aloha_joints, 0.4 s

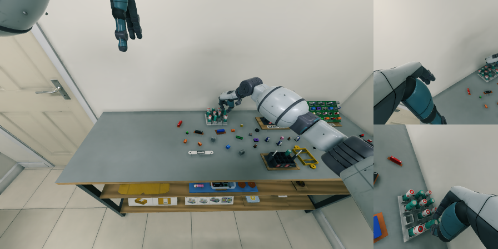R joints 78 41 -56 76 63 -56 -19, 897 -274 94, 14 -16 -98, 74 67 0, 3, tips 21 41 152, 25 74 154, 8 55 85. L joints 111 42 -50 113 69 -111 57, 656 159 553, 0 0 -100, -100 0 0, 119, tips 21 14 152, 30 -130 154, 6 -130 154. Torso joints 496. Base. Camera 188 -2 646, 72 -1 -70, -2 -100 0
[1.933, 0.736, -0.874, 1.973, 1.205, -1.942, 1.000, 1.00, 0.021, 0.014, 0.152, 0.030, -0.130, 0.154, 0.006, -0.130, 0.154, 1.369, 0.718, -0.979, 1.335, 1.107, -0.974, -0.331, 0.02, 0.021, 0.041, 0.152, 0.025, 0.074, 0.154, 0.008, 0.055, 0.085, 0.496, 0.000, 0.000, 0.000]

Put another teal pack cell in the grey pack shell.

[1.935, 0.735, -0.874, 1.974, 1.206, -1.944, 1.000, 1.00, 0.021, 0.014, 0.152, 0.030, -0.130, 0.154, 0.006, -0.130, 0.154, 1.405, 0.793, -0.969, 1.452, 1.106, -1.045, -0.234, 0.00, 0.023, 0.055, 0.148, 0.027, 0.060, 0.150, 0.008, 0.055, 0.080, 0.495, 0.000, 0.000, 0.000]
